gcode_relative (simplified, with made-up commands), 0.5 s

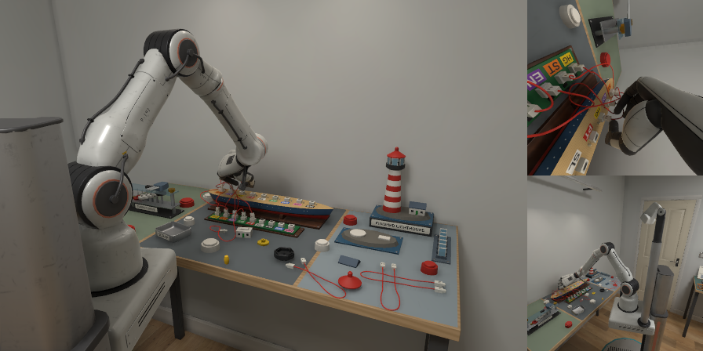R 753 -173 93, 69 -22 -69, 34 94 4, 6, tips 25 47 155, 25 87 157, 9 62 106, -14 58 95, -30 55 85. Base. Camera -575 -410 534, 95 11 -29, 11 -99 -2

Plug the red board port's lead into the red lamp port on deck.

G91 G1 X-0.4 Y-0.2 Z0.3 A0.0 B-0.1 C0.2 S5.6
M100 (base) 0.1 0.0 -0.1
